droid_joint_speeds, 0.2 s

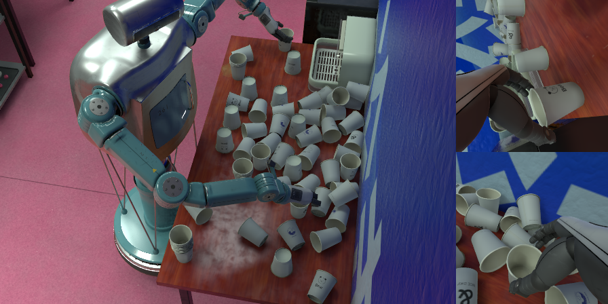R joints 71 13 -79 60 -111 38 -146, 610 24 88, -16 40 -90, 94 33 -2, 76, tips 15 2 124, 22 93 125, 4 93 125. L joints 16 97 -108 70 81 68 -35, 176 739 85, 48 60 -64, -75 66 6, 79, tips 15 0 125, 21 -93 126, 4 -93 125. Torso joints 297. Base. Camera 977 -943 1614, -34 52 -78, 85 52 -3

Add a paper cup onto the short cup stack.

[-0.07, -0.06, -0.01, -0.15, 0.04, -0.10, -0.12, 0.24, 0.001, 0.006, 0.000, 0.000, -0.007, 0.000, 0.000, -0.006, 0.000, -0.02, -0.17, -0.04, -0.15, 0.08, 0.03, -0.02, 0.24, 0.001, -0.013, 0.000, 0.000, 0.006, 0.000, 0.000, 0.009, 0.000, 0.000, 0.000, 0.000, 0.00]
